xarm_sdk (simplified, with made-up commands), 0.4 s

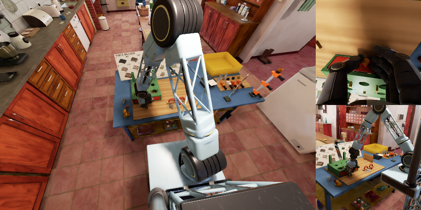R 602 214 62, 28 -10 -96, -3 99 -11, 21, tips 0 -24 176, 30 21 178, 0 21 178, -30 20 178. Base. Camera 11 194 860, 57 -8 -82, -14 -99 0
arm.set_servo_cartesian([601.5, 213.7, 61.8, -173.4, 16.0, -176.3])
arm.set_gripper_position(119)
arm.move_thumb(0.0, -23.6, 176.3)
arm.move_index(30.3, 20.9, 178.0)
arm.move_middle(0.0, 20.9, 178.4)
arm.move_ring(-30.3, 19.9, 177.9)
base.move(0.0, 0.0, 0.0)

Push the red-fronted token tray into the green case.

arm.set_servo_cartesian([606.5, 205.8, 124.3, -174.0, 15.6, -176.8])
arm.set_gripper_position(134)
arm.move_thumb(0.0, -24.5, 176.2)
arm.move_index(30.3, 22.8, 178.0)
arm.move_middle(0.0, 22.8, 178.4)
arm.move_ring(-30.3, 25.6, 178.8)
base.move(0.2, 0.0, 0.0)
